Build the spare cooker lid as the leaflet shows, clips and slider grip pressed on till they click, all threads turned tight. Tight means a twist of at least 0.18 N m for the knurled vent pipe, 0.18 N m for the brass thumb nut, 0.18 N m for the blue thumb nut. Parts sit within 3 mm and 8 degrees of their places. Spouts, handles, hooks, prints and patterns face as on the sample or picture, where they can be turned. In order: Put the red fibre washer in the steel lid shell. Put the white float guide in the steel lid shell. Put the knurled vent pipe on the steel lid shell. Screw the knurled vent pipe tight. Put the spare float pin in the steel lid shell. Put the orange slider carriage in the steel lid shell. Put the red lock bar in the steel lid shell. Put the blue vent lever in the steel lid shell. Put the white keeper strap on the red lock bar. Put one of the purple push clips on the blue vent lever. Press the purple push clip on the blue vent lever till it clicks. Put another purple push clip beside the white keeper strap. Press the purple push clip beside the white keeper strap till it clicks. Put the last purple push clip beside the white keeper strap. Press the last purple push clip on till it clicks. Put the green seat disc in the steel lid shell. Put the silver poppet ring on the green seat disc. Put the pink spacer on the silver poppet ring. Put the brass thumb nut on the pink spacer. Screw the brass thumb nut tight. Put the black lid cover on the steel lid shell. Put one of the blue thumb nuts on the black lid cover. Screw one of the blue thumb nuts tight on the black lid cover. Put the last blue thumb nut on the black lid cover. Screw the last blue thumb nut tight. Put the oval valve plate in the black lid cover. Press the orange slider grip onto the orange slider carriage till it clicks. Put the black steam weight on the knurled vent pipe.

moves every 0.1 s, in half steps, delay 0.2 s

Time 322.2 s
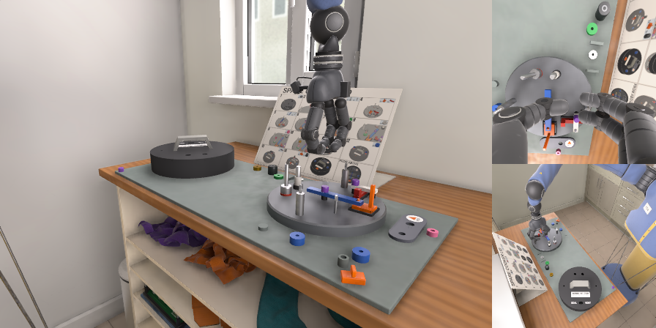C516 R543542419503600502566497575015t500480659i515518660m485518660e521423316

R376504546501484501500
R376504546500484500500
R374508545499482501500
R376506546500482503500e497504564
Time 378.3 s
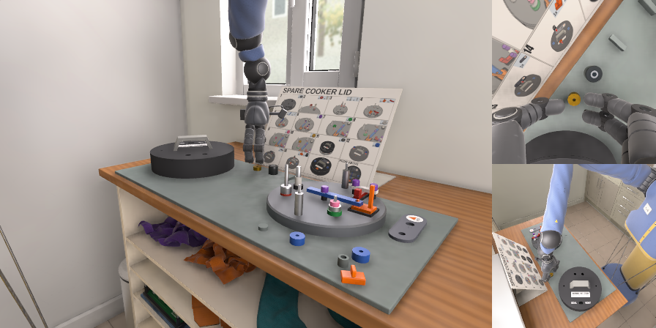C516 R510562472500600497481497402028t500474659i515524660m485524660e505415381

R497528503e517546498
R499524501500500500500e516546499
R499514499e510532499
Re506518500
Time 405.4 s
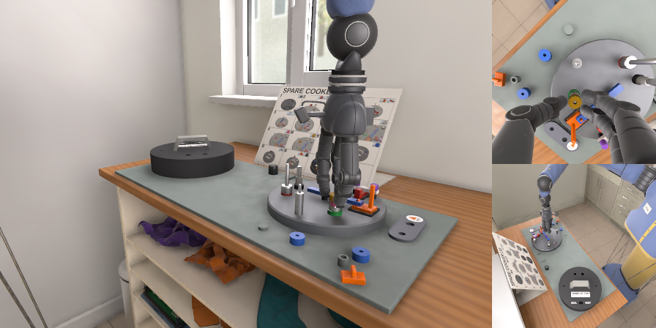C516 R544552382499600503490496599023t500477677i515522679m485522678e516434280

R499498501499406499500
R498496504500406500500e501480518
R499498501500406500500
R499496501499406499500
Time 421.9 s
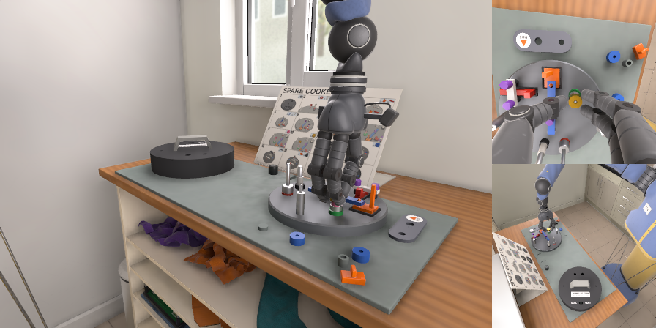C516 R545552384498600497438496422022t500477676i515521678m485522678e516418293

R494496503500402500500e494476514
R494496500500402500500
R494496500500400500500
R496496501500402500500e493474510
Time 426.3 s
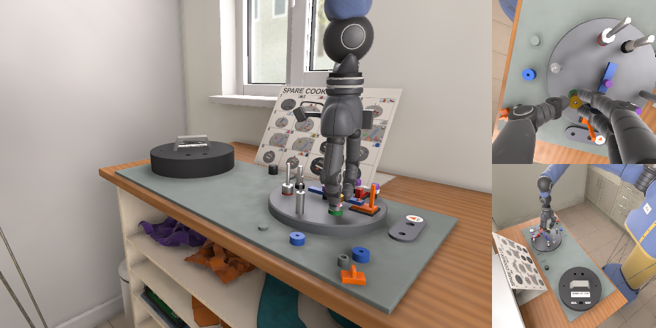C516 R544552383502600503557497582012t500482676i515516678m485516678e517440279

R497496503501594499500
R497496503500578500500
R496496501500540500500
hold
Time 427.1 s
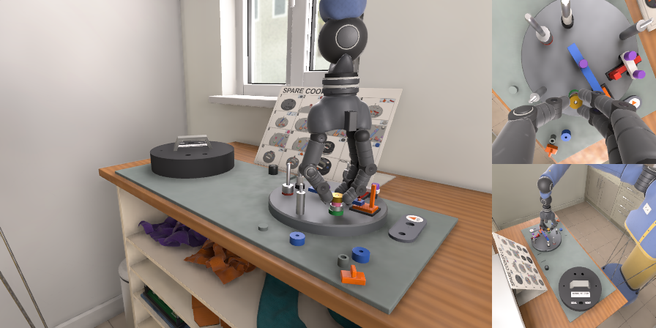C516 R544553383503600501598496518012t500482676i515516678m485516678e518444280

R499496501500456500500t500498500i500502500m500502500
R500496500500434500500t500497500i500503500m500503500e497492494
R499496499500416500500t500497500i500503500m500504500
R499496499499408499500m500503500
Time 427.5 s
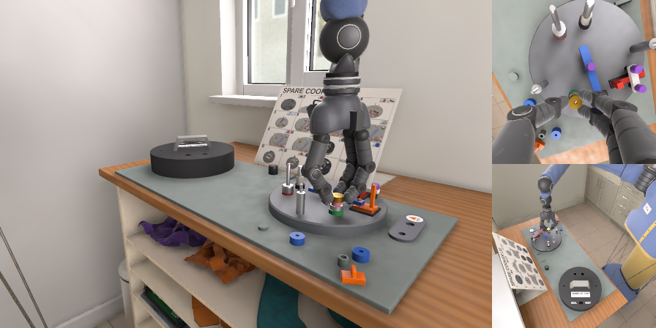C516 R544552383503600502590497544016t500480676i515518678m485518678e518440280

R499498501499406499500e499492499
R499498501500406500500i500502500m500501500
R499496499500406500500e497488497
R500496500500406500500
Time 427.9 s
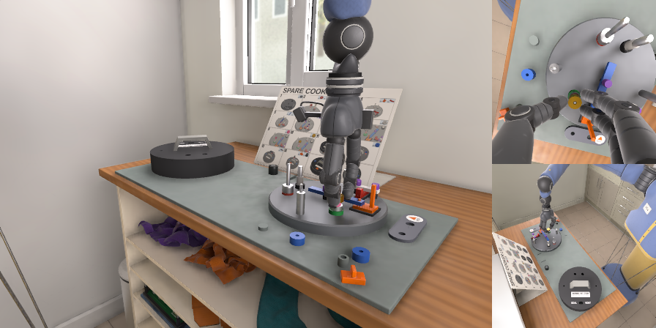C516 R544553383502600503541497591021t500477676i515521678m485521678e517438280

R500496500500404500500
R499498501500404500500e500484508
R500496503499406499500
R500494503499406499500t500499500
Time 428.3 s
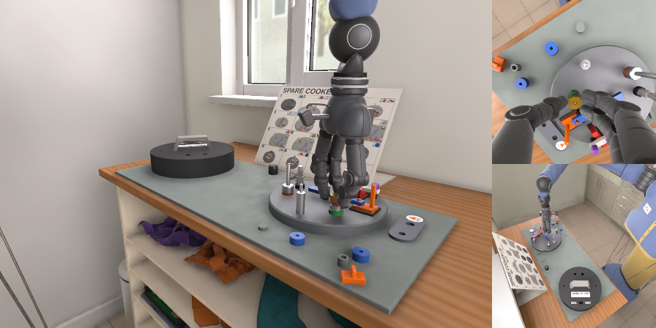C516 R545553383498600504472496596022t500477676i515522678m485522678e517435280

R499498501500406500500e501486516
R499498501500406500500
R497496503500406500500
R498496504500404500500e501478521
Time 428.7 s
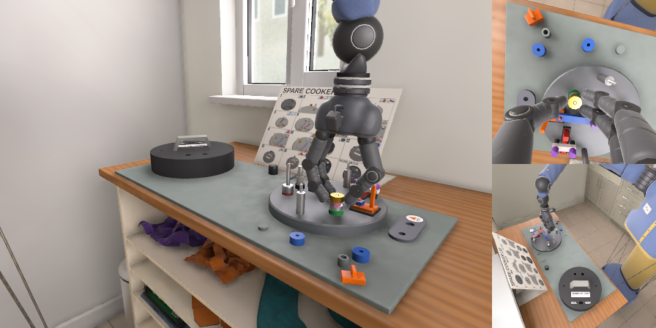C516 R545553383496600502416496554023t500476676i515522678m485522678e517430284

R498498504499402499500
R498496504499402499500
R496496504500402500500e499480520
R496496501500402500500
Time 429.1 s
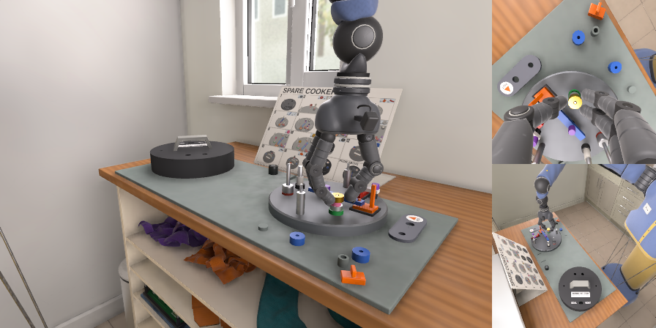C516 R545553384496600499401496485023t500476676i515522678m485522678e517425288

R496496501501402499500
R496496501500402500500e498478518
R496496504499402499500
R496496504499402499500e495474518
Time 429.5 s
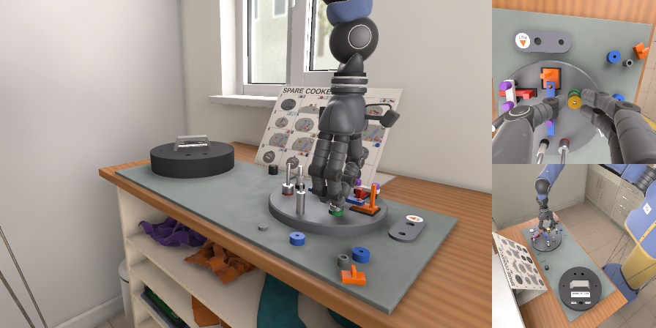C516 R545553384497600497437496422023t500476677i515522678m485522678e516421292

R493498501500402500500
R494496500500402500500e494478511
R496496498500402500500
R496496501500402500500
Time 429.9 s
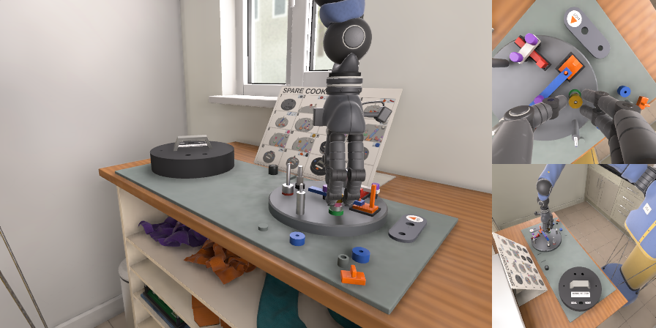C516 R544552384500600496506496400023t500476677i515522678m485522678e515414296

R496496501500402500500e493478507
R496498498500400500500
R494496500500400500500e493480504
R496496498500424500500
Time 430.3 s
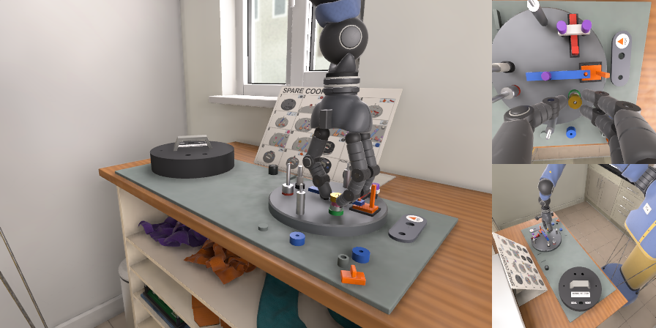C516 R544553384502600497572496430023t500476677i515522678m485522678e513409298

R497496500500464500500
hold
R497498500
hold
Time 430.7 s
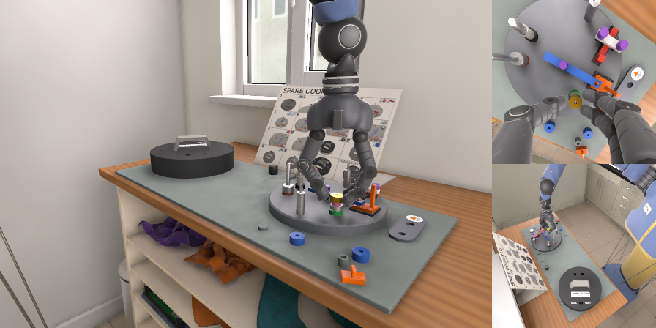C516 R544552384503600499595497468023t500476676i515522678m485522678e512405298

hold
R497496503500524500500t500504500i500495500m500495500e507520493
R497496503500550500500t500505500i500494500m500494500
R499498501500572500500
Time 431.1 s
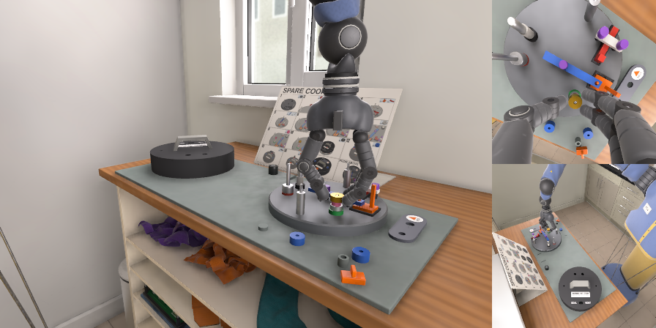C516 R544552384503600499594497466023t500476676i515522678m485522678e512405298

R500498503500590500500t500505500i500494500m500494500
R500496503500598500500t500502499i500498499m500497499
R499498501499600499500t500506498i500496498m500495498e510528496
R499498501499600499500t500509496i500494497m500493497
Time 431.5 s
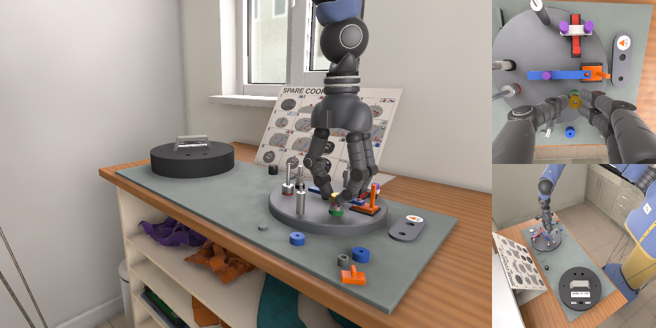C516 R544552384502600497560497420015t500480677i515517679m485517679e514411296

R499496501500598500500t500510496i500493497m500493497
R500496500500600500500t500511496i500493497m500492497e507528490
R500496500500600500500
R500496500500598500500i500493498
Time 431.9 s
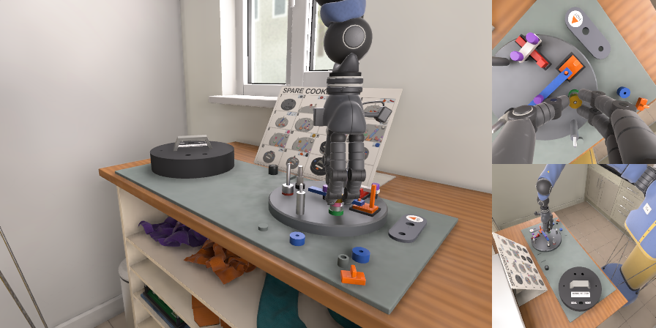C516 R545552384499600496489496401013t500481676i515516678m485516678e516417294

R499496499500598500500e505528485
R499496499500600500500
R499496499499600499500
R499496499499600499500e505530485
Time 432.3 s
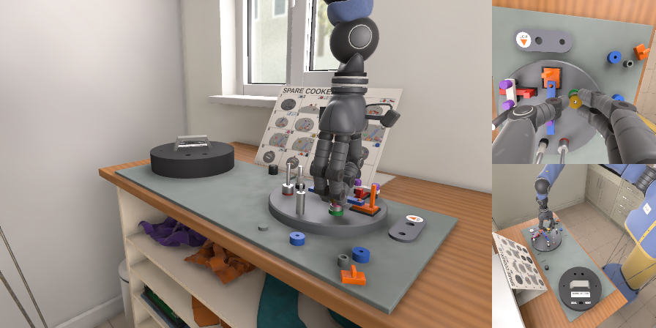C516 R545552384497600498425496434012t500481676i515516678m485516678e517422291

R497496500500598500500
R497496500500598500500e502524482
R496496498501596499500t500509497i500494498m500493497
R496496498500596500500t500508497e501526480
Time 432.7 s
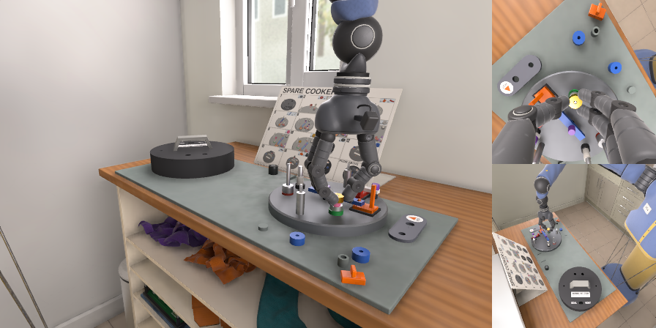C516 R545552383496600500400496502012t500481676i515516678m485516678e517428287

R496496498500596500500i500495498
R496496501500596500500m500492497e500522486
R496496501500596500500t500510497i500494498m500491497
R499496501500468500500m500489496
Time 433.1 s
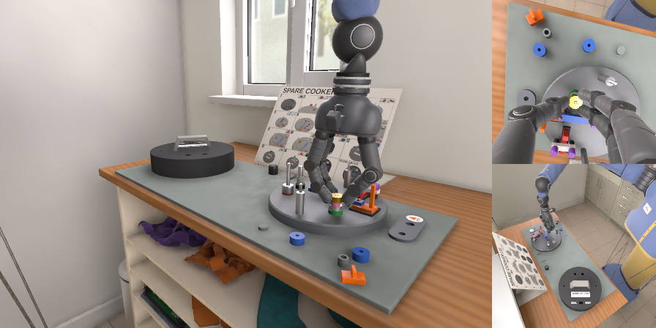C516 R545552383497600502426496568013t500481676i515516678m485518678e517432283

Ri500498499
Rt500509496
hold
hold
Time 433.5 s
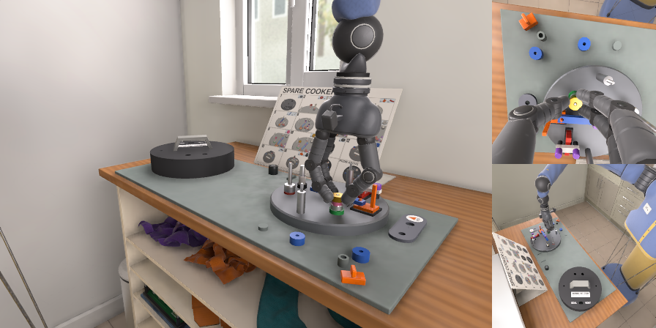C516 R545552383497600502424496564012t500481677i515513677m485519679e517433283

hold
R496496501500494500500t500505498i500499500m500494498
R497496503500488500500t500501500i500499500m500499500
R498496504499486499500t500499500i500502500m500501500
R498496504499486499500t500498500i500503500m500503500
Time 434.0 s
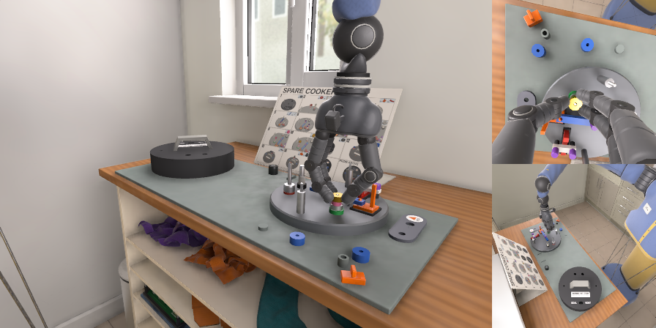C516 R545552383497600502422496562012t500481676i515513677m485519679e517433283

R498496504501486499500t500497500i500504500m500504500
R498498504501486499500e500496503
R499500501500486500500i500503500
R499500501500488500500
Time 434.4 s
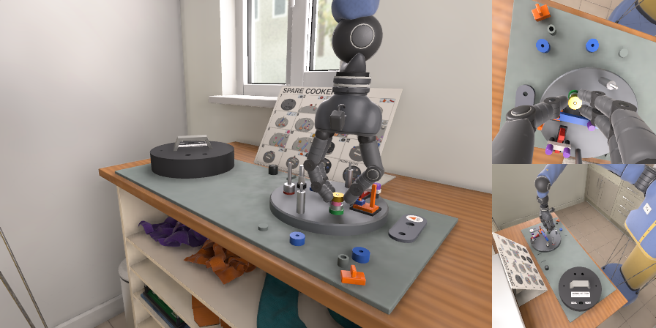C516 R545552384497600502416497553019t500478677i515516677m485522679e517433283

R496498501500492500500
hold
Ri500502500
Ri500503501
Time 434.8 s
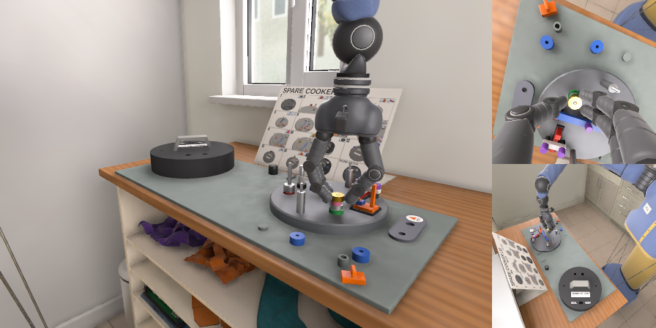C516 R545553384497600502412496547021t500477677i515518677m485523679e517432284

Rt500505500i500498501m500493499
R499498501t500506500
Ri500496500m500493499
Rt500500499i500495500m500494500
Rt500499499i500495500m500499500
Rt500503499i500499500m500498499
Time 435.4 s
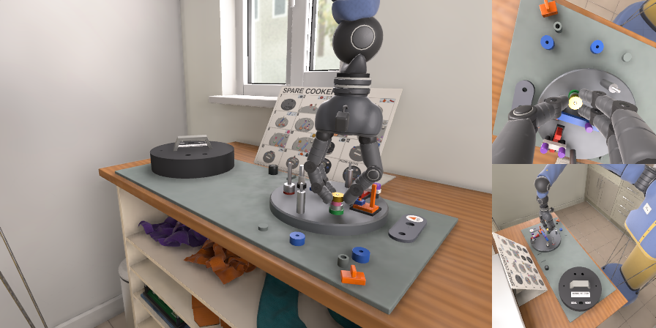C516 R546553384497600502412496547015t500480677i515517678m485518678e517432284

Rt500514495i500494497m500492496
Rt500523491i500488494m500485494
Rt500523490i500486493m500484493
Rt500521491i500486494
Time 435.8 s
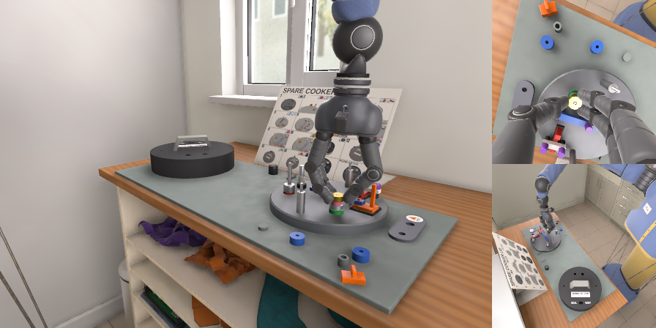C516 R545553384497600502412496547012t500481677i515515678m485517678e517432284

Rt500521490i500485494m500483493
R496498501t500524489i500483493m500481492
R496500501500502500500t500527487i500481492m500479491
R497502500500506500500t500528486i500480491m500478490
R497504500500512500500
R497506500500522500500t500527486m500477490
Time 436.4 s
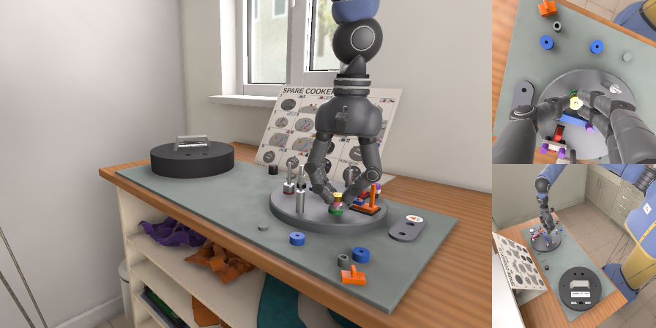C516 R545553384497600502412496548010t500483676i515514677m485516678e517432284

R497504500500530500500
R497504500500534500500
R497504500499532499500
R497504500499522499500
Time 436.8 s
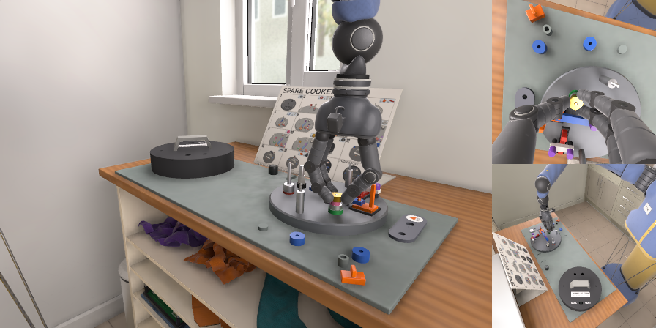C516 R545553384497600503421496562010t500483676i515514677m485517678e517433283

hold
hold
R497498500500500500500
hold
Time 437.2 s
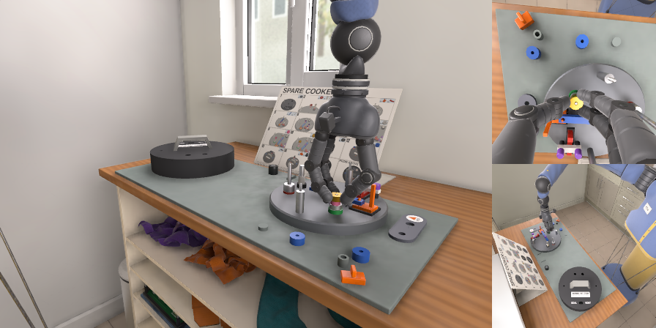C516 R545553384498600503429497570010t500483676i515514677m485517678e517434283

hold
hold
R497496500500500500500
hold
hold
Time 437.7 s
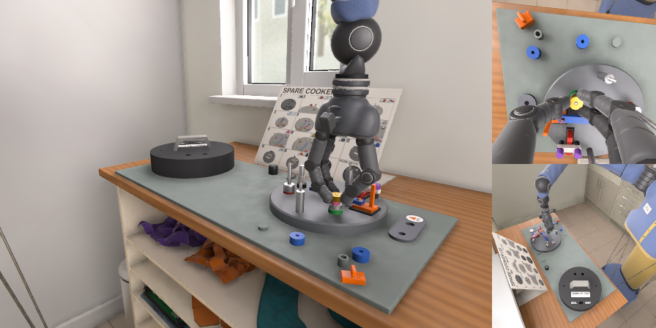C516 R545553384498600503428497570010t500483676i515514677m485517678e517434283

hold
Rt500525488i500481492
R497500500500496500500t500512495i500491497m500489496
R499504501500490500500t500499500i500500501m500500501
R497502500t500498500i500501500m500502500
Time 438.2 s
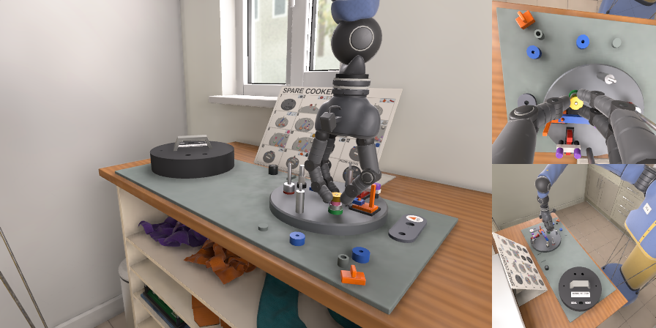C516 R545553384498600503428496569010t500483676i515514677m485517678e517434282

R497498500t500497500i500503500m500503500
R499484501t500497499i500504499m500504499
R496462504t500496500i500506500m500504500e494464508
R483438517499502499500i500506500m500503500e491440517
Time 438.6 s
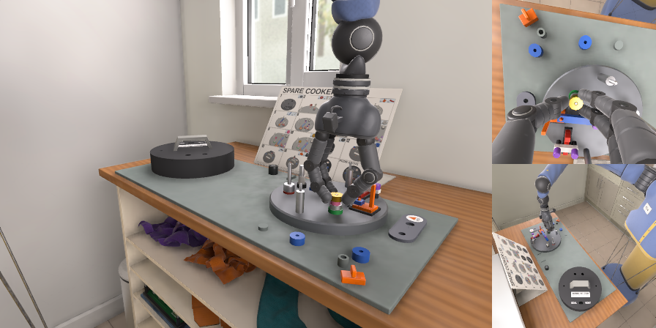C516 R545553384497600503425496566016t500480676i515517678m485520678e517434283

R467426534499506499500e494446525
R443442562500512500500t500498501i500502501e503470541
R424466586500516503500e511486561
R417484598499518501500e516494578
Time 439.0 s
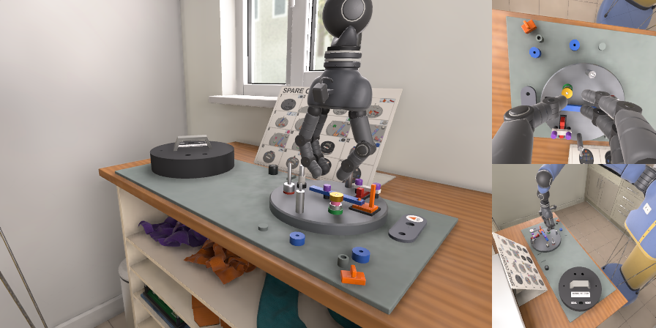C516 R541541389498600503427497568024t500477676i515523678m485523678e516424285

R414492601500518500500e515498585
R412494599501516501500e512498585
R411494598501516501500e502474595
R411494598501518501500e497470602
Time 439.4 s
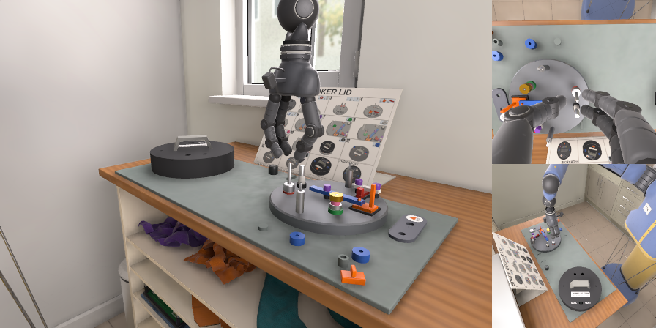C516 R523538410498600503437497578025t500476677i515523678m485523678e518421302

R410494599501518501500e497486602
R412494599501516501500e499502598
R412494599501516501500e496506600
R412496599503518500500e492508602
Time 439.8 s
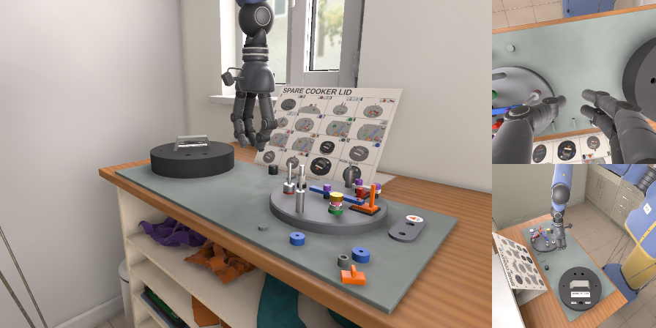C516 R505537431498600503448497585025t500475677i515523678m485523678e518416324

R411496598503518500500e487510600
R411494598501518501500e480510607
R412494599501516501500e476508605
R414494598503516500500
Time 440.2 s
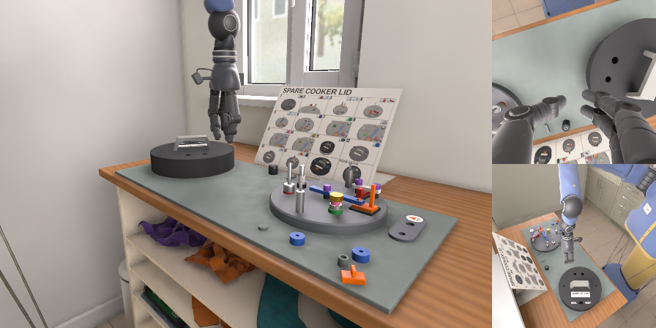C516 R486536453498600504459496591025t500475677i515523678m485523678e516416348

R415494594503516500500
R424496583501514501500
R436500572501512501500e468510577
R453506550501510499500
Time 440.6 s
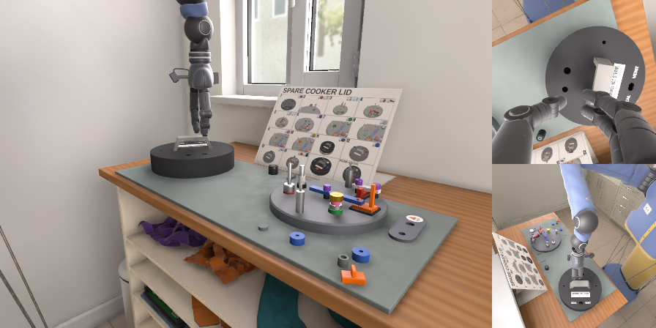C516 R468535474499600504471495596025t500475677i515523678m485523678e510418372

R468508533501506499500
R483506517
hold
hold
